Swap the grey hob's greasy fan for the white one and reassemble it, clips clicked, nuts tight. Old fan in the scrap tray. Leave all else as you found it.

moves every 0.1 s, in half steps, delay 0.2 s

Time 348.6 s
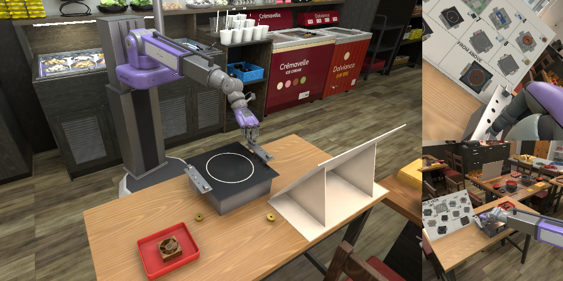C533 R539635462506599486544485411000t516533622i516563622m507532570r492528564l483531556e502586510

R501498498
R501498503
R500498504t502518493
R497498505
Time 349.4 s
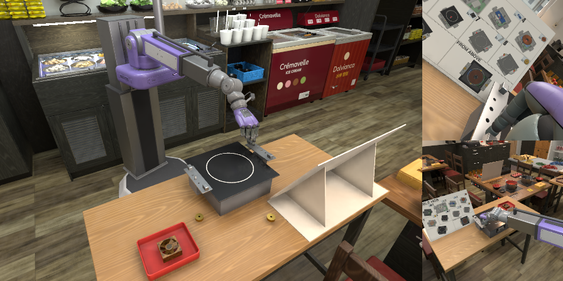C533 R538635462506599486544484411000t515533622i516563622m507532570r492528564l483531556e502586510

R500498500
hold
hold
hold
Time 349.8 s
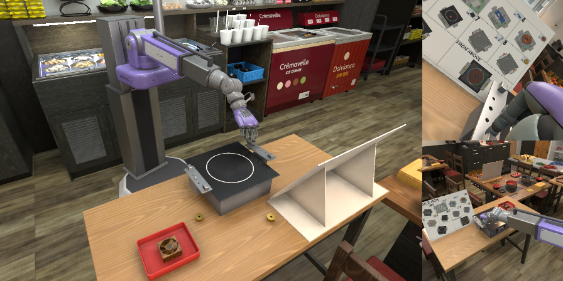C533 R538635462506599486544485411000t514533622i516563622m507532570r492528564l483531556e502586510

R496490495505498507500t503518493
R493482492511496513500
R493484492510496512500
hold
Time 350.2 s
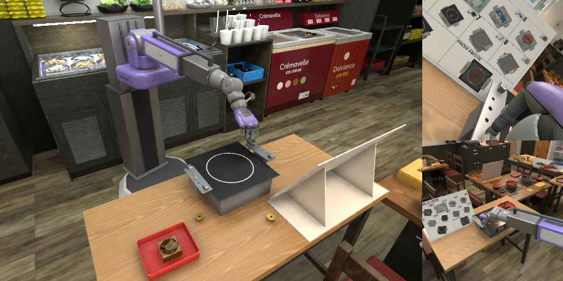C533 R538633461502599489545489412000t514533622i516563622m507532570r492528564l483531556e503583507

hold
hold
R496498503494502495500
R496500503490504493500t504518493
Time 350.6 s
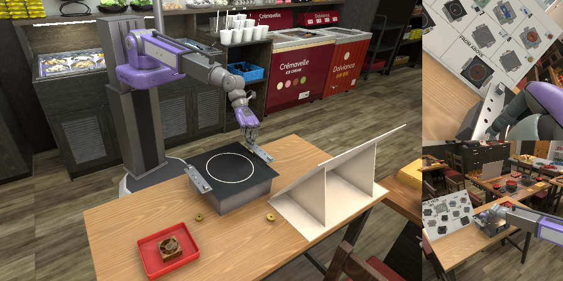C533 R537633461500600491547492412000t514533622i516563622m507532570r492528564l483531556e504582506

R496504503490504493500
R497504501
R498504499
R500502500
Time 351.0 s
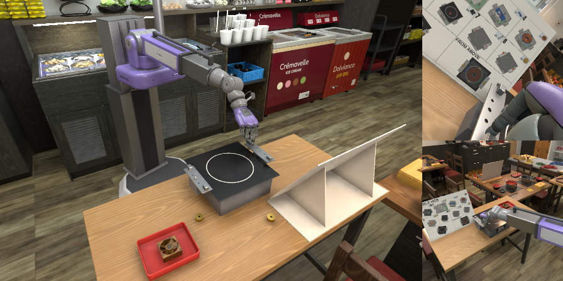C533 R537634461503599487544487411000t515533622i516563622m507532570r492528564l483531556e503584508

hold
R498498504
R496498503
R495498502
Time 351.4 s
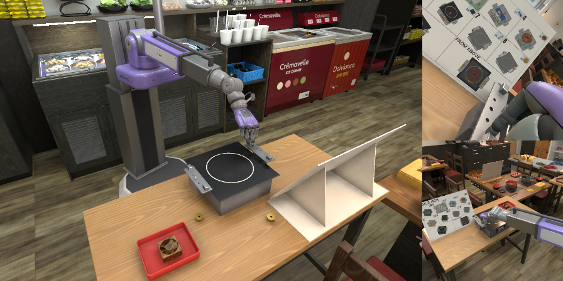C533 R538634461503599486544486411000t516533622i516563622m507532570r492528564l483531556e503585509

R496498500
R498498499
hold
hold
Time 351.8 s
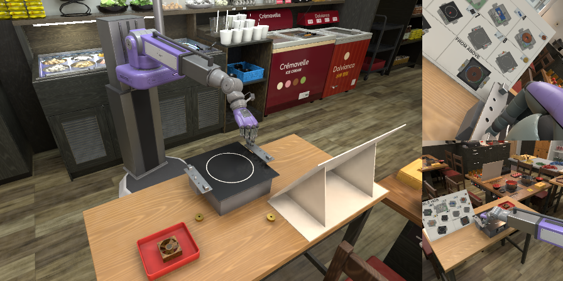C533 R537634461503599486544486411000t516533622i516563622m507532570r492528564l483531556e502585509

hold
R497498501
R499498502
R501498503
R504498502
R504498502
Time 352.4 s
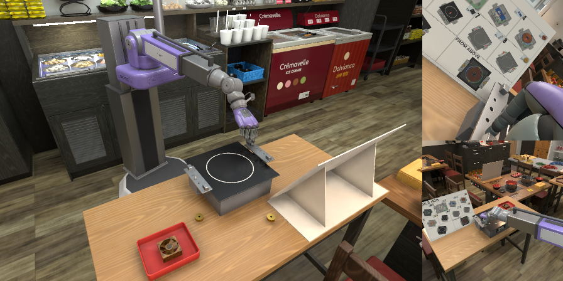C533 R538634461503599486544486411000t516533622i516563622m507532570r492528564l483531556e502585509

R503498504
R499498506
R495498506
R492498503
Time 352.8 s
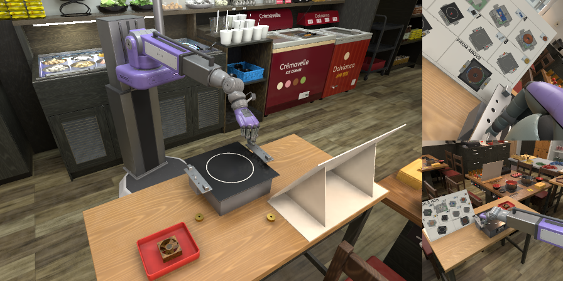C533 R538634462503599486544486411000t517533622i516563622m507532570r492528564l483531556e503585509

R492498498
R496496495
R501496498
hold
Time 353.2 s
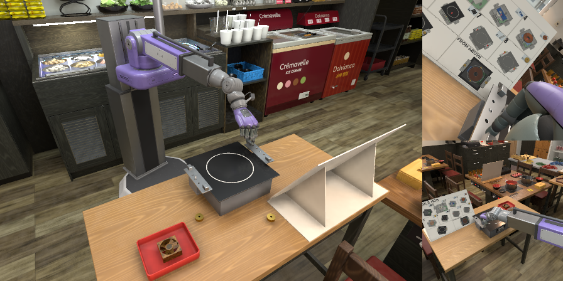C533 R538635462503599486544486411000t516534622i516563622m507532570r492528564l483531556e502585509

hold
hold
R496502498499494502500
R495506497496488503500
R493508496496488503500
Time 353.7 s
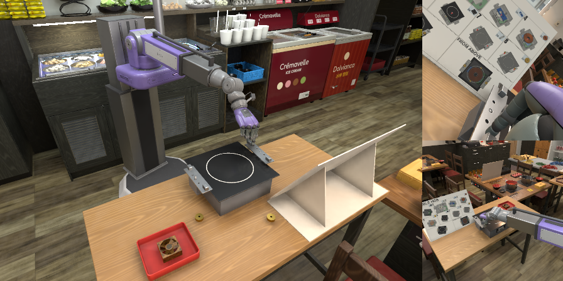C533 R538635462503599486544486411000t516534622i516563622m507532570r492528564l483531556e503585509

R495510497497492501500
R496510498
R498510499
hold
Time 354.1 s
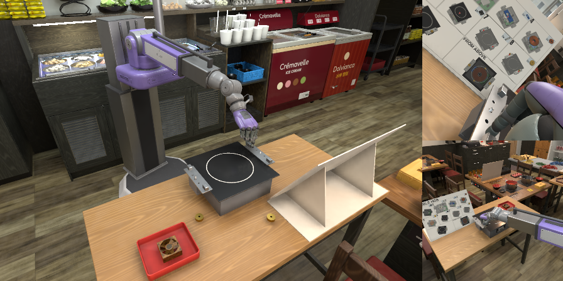C533 R537637461502599485550486415000t516533622i516563622m507532570r492528564l483531556e501587508

R500504500
hold
hold
R500500500500500500500t501509497i501491498r500500499
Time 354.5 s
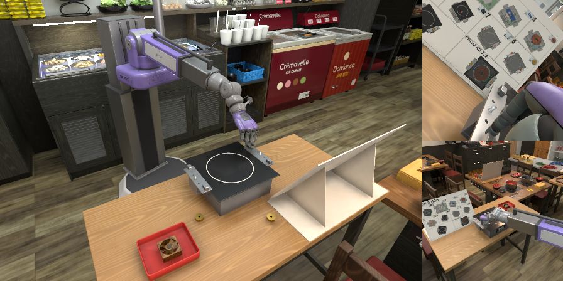C533 R537638461502599485551486415000t516533622i516563622m507532570r492528564l483531556e501588508

Rt501500500i500499500r500499500
Rt500499500i500501500r499500500
Rr500500499
Rt500499500i500501500r500500499
Ri500501500
Rt501495500i500505500m500500501r500500501l500500501
Rt500490500i499508500m500500503r500500503l500500502
Rt500489500m500502510r499502507l500500509
Rt499494500m500501507r499501507l500501510
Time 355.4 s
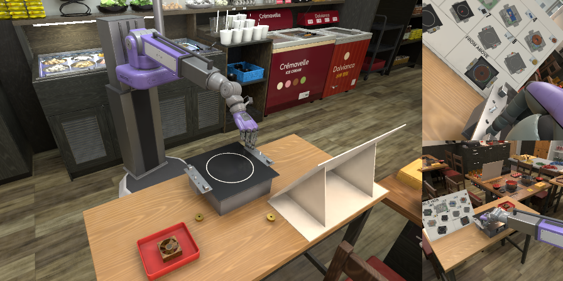C533 R537638461502599485551486415004t515530622i516566623m507532570r492528565l483531557e501588508

Rt500499500m500500508l500500505
R497498501m499501506r500501503l500500502
R497488501r500501503l500501502
R497470501t500501500m500501503l500502504
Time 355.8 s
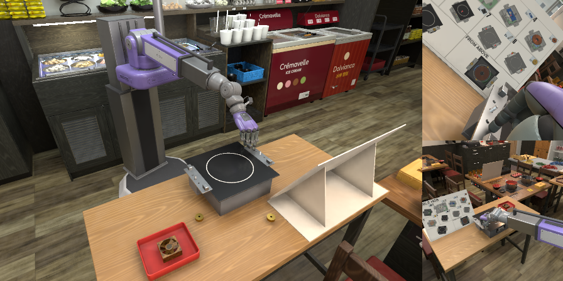C533 R537638461502599485551486415017t515521622i515573623m507533581r491529574l482531565e501588508

R492450485502500501500m500501502r500501503l500501502
R482438457504500500500m500501502r500501502l500501502
R472440427506500501500l500500502
R464450405509500500500m500502502l500500503
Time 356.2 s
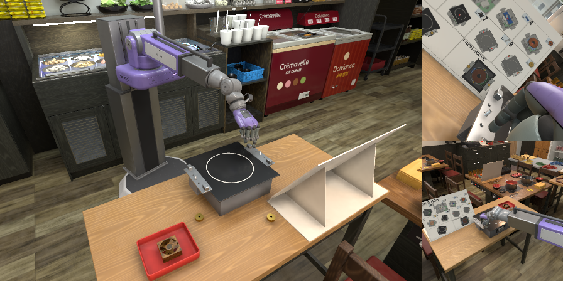C533 R537634460502599485551486415017t515522622i515573623m507534584r491530577l482532568e501584507

R460460394511500501500l500500501
R458464390511500501500l500500501
R458462390508500502500l500500501
R459464393508500502500
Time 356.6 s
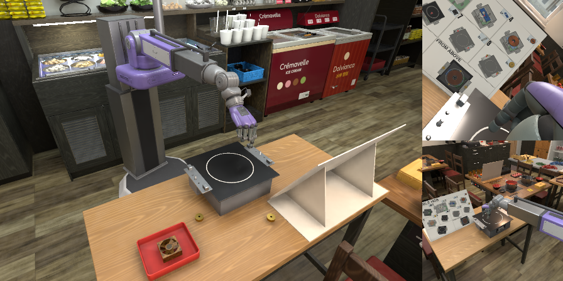C533 R530623441501600492551493414018t515522622i515573623m507536587r491531578l482532570e496573484

R462466399508500502500
R467470415508500502500
R476478442
R487486473
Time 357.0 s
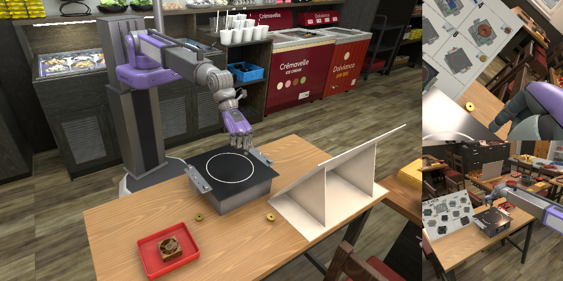C533 R523617421500600499551499414018t515522622i515573623m507536587r491531579l482532570e492566463

hold
R499498502
hold
hold
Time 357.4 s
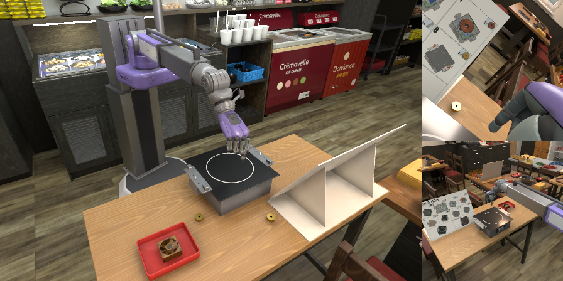C533 R521615416500600500551500414018t515522622i515573623m507536587r491531579l482532570e491565460

hold
hold
R500498504
hold
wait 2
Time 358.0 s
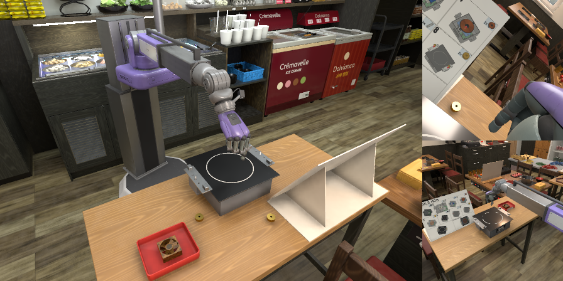C533 R521615416500600500551500414018t515522622i515573623m507536587r491531579l482532570e491565460

hold
B507500500
B519501500
B533502500
B543502500
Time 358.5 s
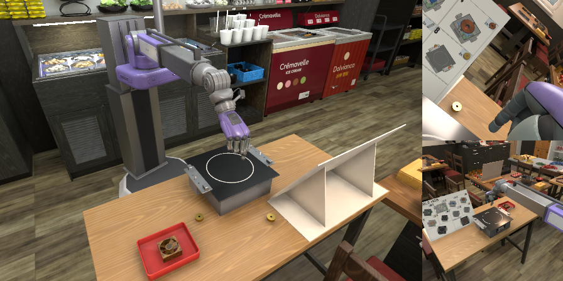C533 R521615416500600500551500414018t515522622i515573623m507536587r491531579l482532570e492565459

B550501500
B551501500
R498498499 B548502500
B540502501
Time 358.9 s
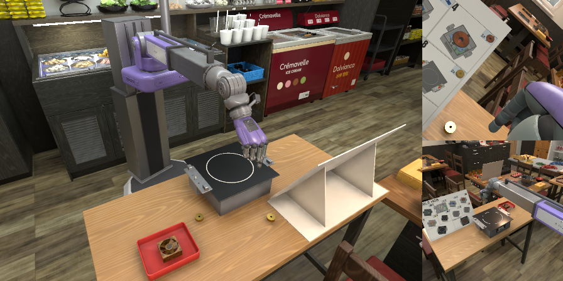C533 R536615402500600500551500414018t515522622i515573623m507536587r491531579l482532570e508565444

B530501501
B517500500
hold
hold
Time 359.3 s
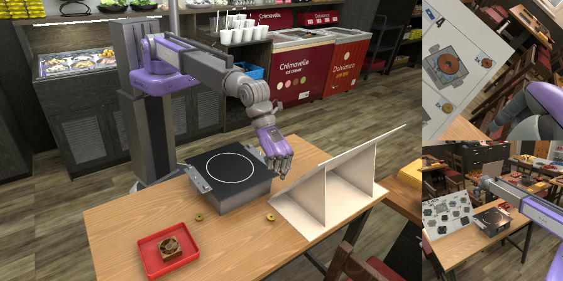C533 R547615393499600500551500414018t515522622i515573623m507536587r491531579l482532570e517565437

hold
hold
R501532498
R498562499
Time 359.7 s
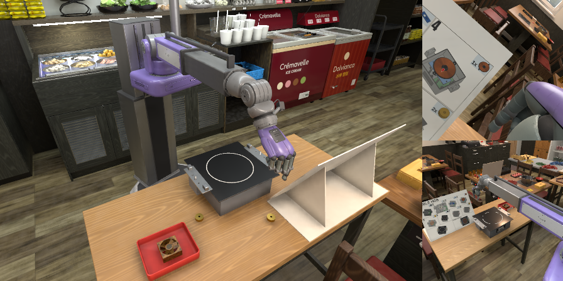C533 R548615392500600500551500414018t515522622i515573623m507536587r491531579l482532570e518565436

R498594499
R499608497
R501616498
R501614498
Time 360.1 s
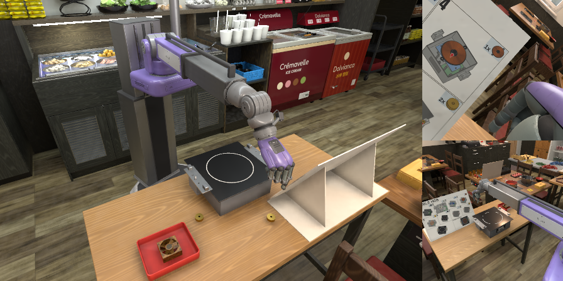C533 R548625391500600500551500414018t515522622i515573623m507536587r491531579l482532570e518574435

R501600498
R498578499
R498544499
hold
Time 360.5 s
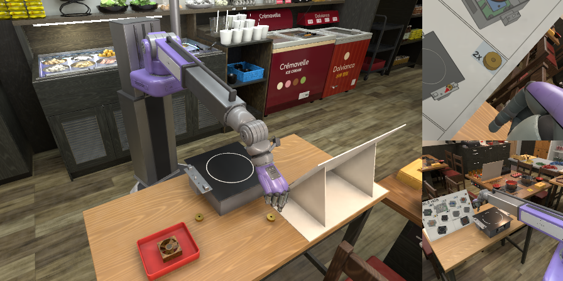C533 R548649390499600500551500414018t515522622i515573623m507536587r491531579l482532570e519596434

hold
hold
hold
hold
hold
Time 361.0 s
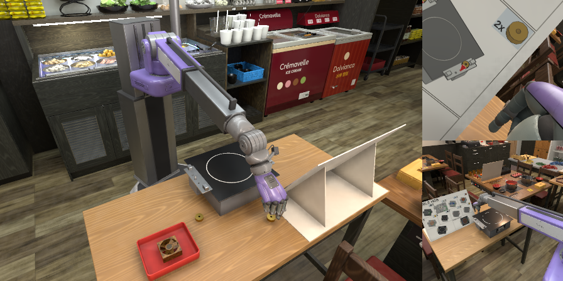C533 R548653390500600500551500414018t515522622i515573623m507536587r491531579l482532570e519599434

hold
R497514501
R497530501
R498538504
R498532504
R499518502
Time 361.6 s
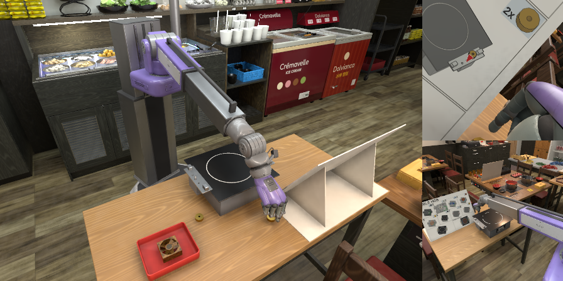C533 R548657390499600500551500414018t515522622i515573623m507536587r491531579l482532570e519601434

hold
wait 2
Rt500503500i500498500
Rt500505500i500497500
hold
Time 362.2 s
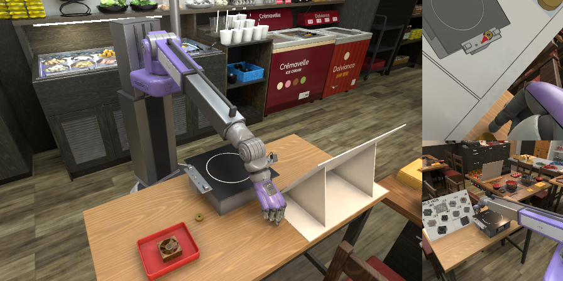C533 R548661390500600500551500414018t515522622i515573623m507536587r491531579l482532570e519605434

Rt500504500i500498500
Rt500504500i500498500
Rt500504500i500498500
Rt500504500i500498500
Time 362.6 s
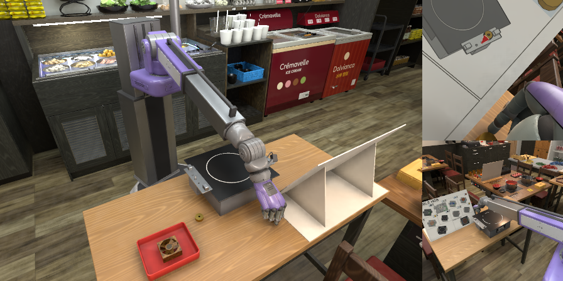C533 R548661390500600500551500414012t515526622i515570623m507536587r491531579l482532570e519605434

Rt500499500i500497500
Rt500502499i500499500
Rt500507498i501494499m500499498r500499497l501500499
Rt501513496i502490498m500498496r500499496l501499496
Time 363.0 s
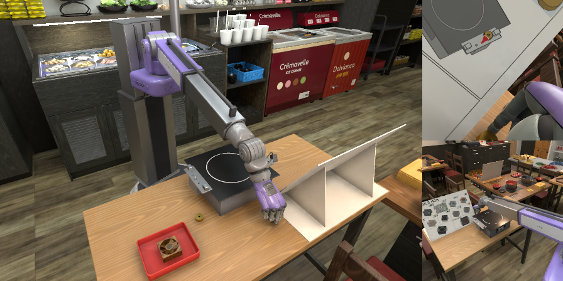C533 R548661390500600500551500414009t515528622i515568623m507536587r491531579l482532570e519605434

Rt501513496i502488498m500498496r500499496l502499496
Rt501513496i501488498m500498496r500499496l502499496
Rm500498496r500499496l501499496
Rt502512496m500498496r500499496l501499496
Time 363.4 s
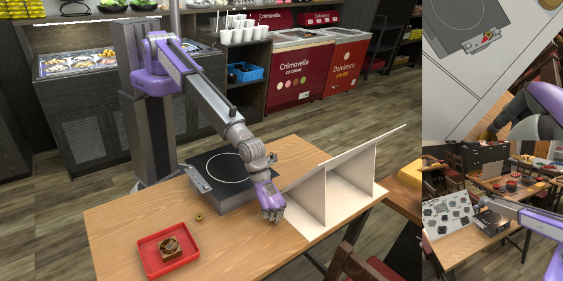C533 R548661390500600500551500414005t515531621i516568623m507535583r492530575l483531566e519605434

Rm500499496r500499496l501499496
Rm500499496r500499496l501500497
R497496501m500499496r500499496l500500497
R497490501m500499496r500499496
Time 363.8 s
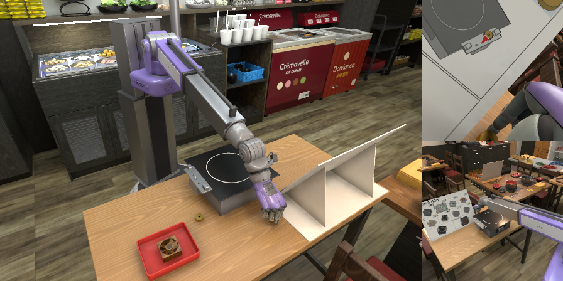C533 R548661390500600500551500414004t515531621i515567623m507533579r492529571l484530562e519605434

R499478502m500499496r500499496l500501498
R498454504500498500500
R499428506500496500500m500500497r500500497l500501499
R498400508500492500500
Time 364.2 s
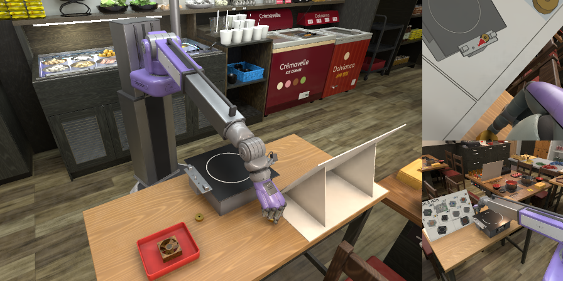C533 R548659390500600500551500414003t515531621i515567623m507532574r492528567l483530558e518602434

R499386511500488500500
R499378515501480498500m500501498r500501498
R499382524501470498500
R498402539500450500500
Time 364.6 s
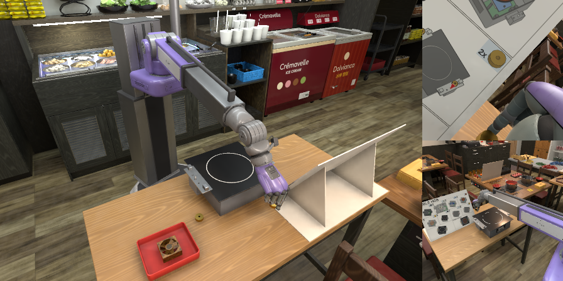C533 R548640392499600499556500417003t515531621i515567623m507532571r492528565l483531557e517584435

R497430557500432500500
R497462566502418501500
R495488570503414499500
R497502571503412499500
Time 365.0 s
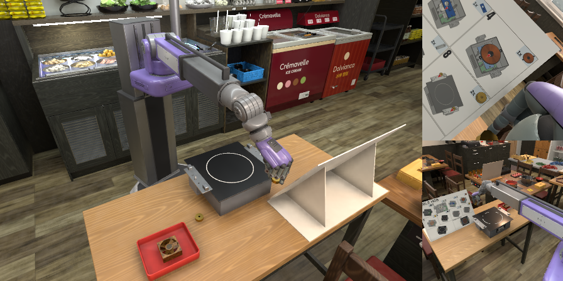C533 R548624399499600499578500437004t515531621i515567623m507533570r492529564l483531557e513573436

R497506571503412499500
R497506571503412499500
R495506570503412499500
R495506570503414499500
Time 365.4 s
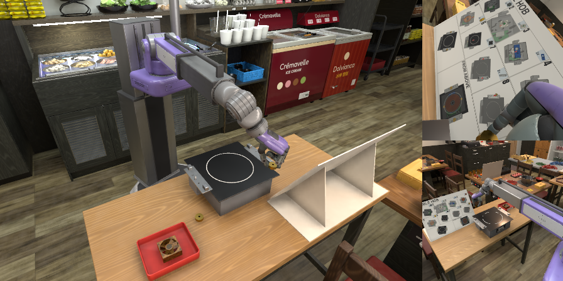C533 R548623412499600499599501489004t515531621i515567623m507533570r492529564l483531557e509572435

R496506568503414499500
R497506571502412501500
R497508571502412501500
R497508571502412501500
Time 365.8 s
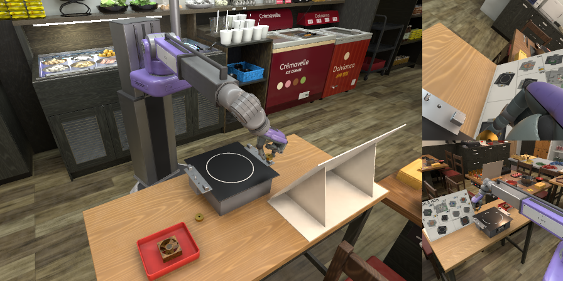C533 R547624425500600499589500545004t515531621i515567623m507533570r492529564l483531557e512573433

R497508571504414502500
R497510571504414502500
R497514566502418501500
R497526550502438501500
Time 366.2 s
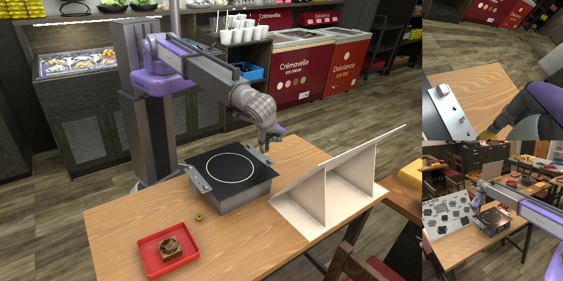C533 R547625439501600499550501587004t515531621i515567623m507533570r492529564l483531557e523574435

R499534533502460501500
R499526515
hold
R497500501
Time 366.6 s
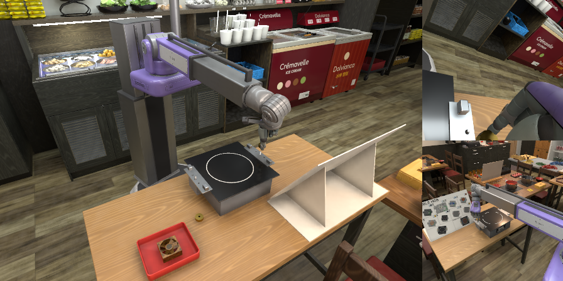C533 R547630449501600500510500600004t515531621i515567623m507533570r492529564l483531557e533578441

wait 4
R497498501
hold
hold
R496500500500498500500
R494504499
R494506499503498499500
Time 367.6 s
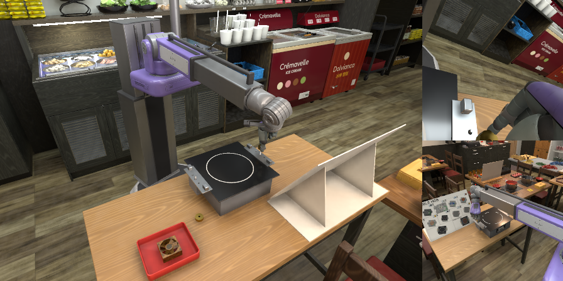C533 R547632449501600500507500600004t515531621i515567623m507533570r492529564l483531557e534580442

R495506497
R496506498501500498500
R497508501
R499508502
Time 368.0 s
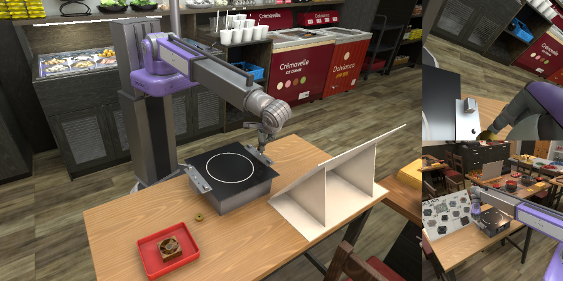C533 R546633449501600501506498600004t515531621i515567623m507533570r492529564l483531557e533581441

R497508501t502511497i502487497r500500498
R497508501
R497508501
R498506499
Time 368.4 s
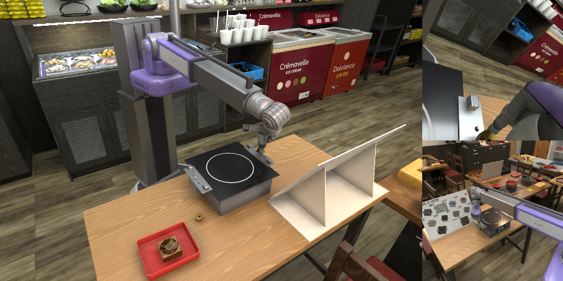C533 R546635449501600501506499600004t516531622i515567623m507533570r492529564l483531557e533583441

R498502499
R497498501
hold
hold
hold
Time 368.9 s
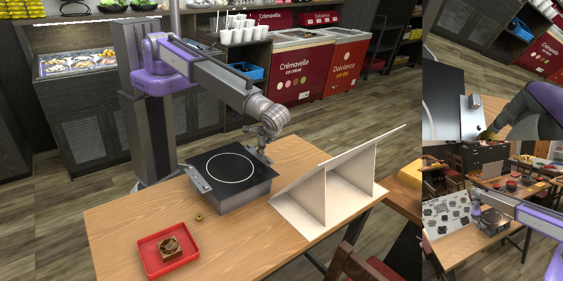C533 R546636449501600501506499600004t516531622i515567623m507533570r492529564l483531556e533584441

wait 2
R499498502499506502500
R499498502498514504500
R499498502498536504500
R499498502497560501500
R499498502498590499500
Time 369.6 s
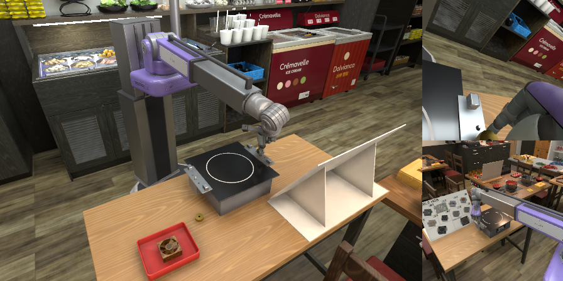C533 R546636449500600500512500599004t515531622i515567623m507533570r492529564l483531556e533584441

R497498501499610497500
R497498501499622497500
R499498502498624499500
R499498502498626499500
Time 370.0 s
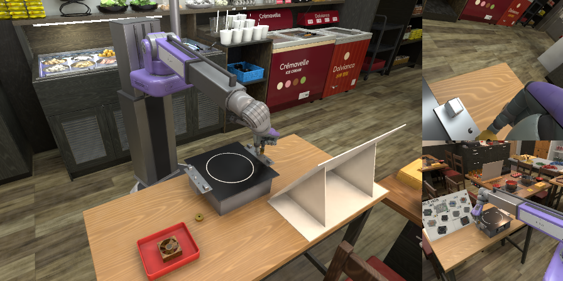C533 R546636449499600500567501574004t516531622i516567622m507533570r492529564l483531556e520583446

R499500502498624499500
R499498502496624498500
R499498502496624498500
R499498502496622498500
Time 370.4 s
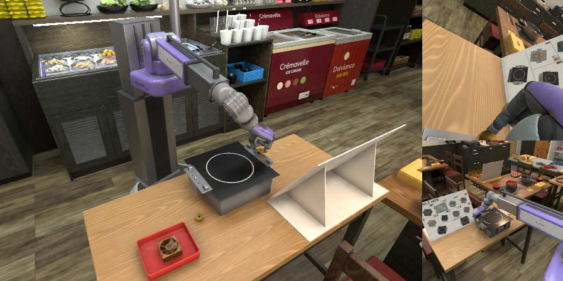C533 R546636449499600501599502489004t516530622i516566622m507533570r492529564l483531556e505583469

R500498500496618498500
R500498500497616501500
R500498500497616501500
R500498500496616503500
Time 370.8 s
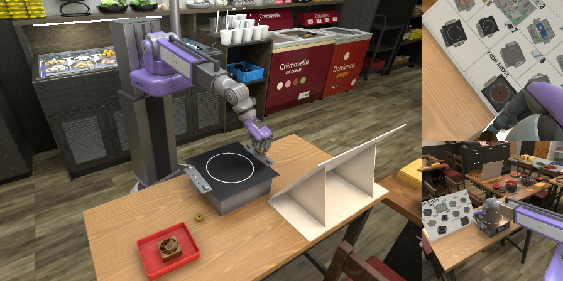C533 R546636449500600502569501427004t515530622i516566622m507533570r492529564l483531556e508583484

R500498500496620503500
R501498498498624504500
R499498497498626504500
R499498497498626504500t503513496i501489498
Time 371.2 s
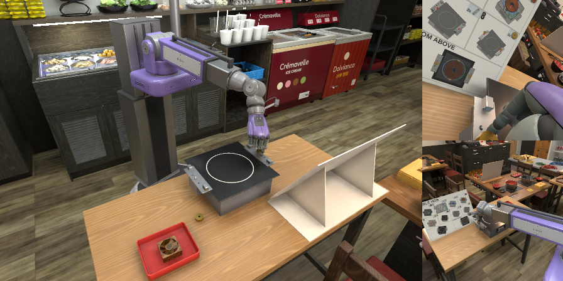C533 R546636449502600501487502401004t515530622i516566622m507533570r492529564l483531556e527583494

R499498497500626504500
R498498499500626504500
R498498499502624505500
R498498499503612504500
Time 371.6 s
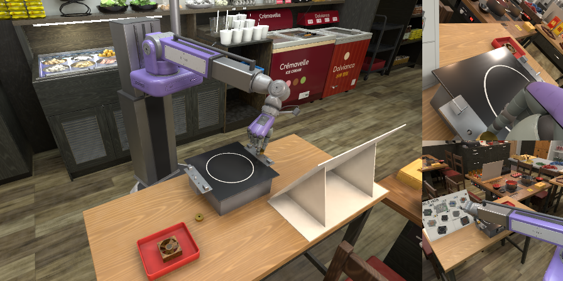C533 R546636449502600500424501435004t514530622i515566623m507533570r492529564l483531556e543583488

R498498499503594504500
R498498499501562503500
hold
hold
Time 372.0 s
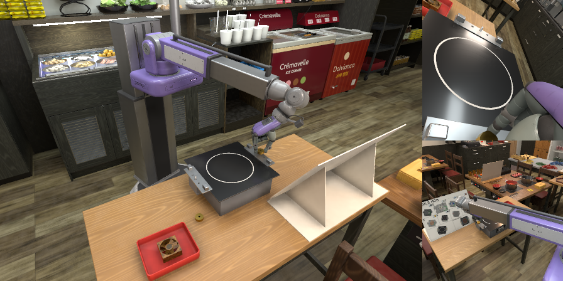C533 R546636449500600499400500499004t515530622i515566623m507533570r492529564l483531556e555583472

hold
R497498501503494499500t503508498i501493499r500500499
R497498501503486499500t501502500i500498500r500500499
R497498501500464500500t500499500i500501500r499500500
